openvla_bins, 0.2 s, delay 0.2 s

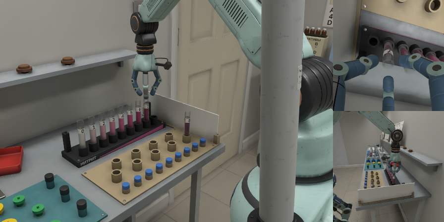R -75 -65 1131, 0 92 39, -84 21 -50, 34, tips 0 -25 146, 21 12 146, -22 12 146. Base. Camera 546, 1 -92 -40

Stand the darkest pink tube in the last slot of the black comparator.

151 137 117 128 128 128 60 128 128 128 128 128 128 128 128 128 128 128 128
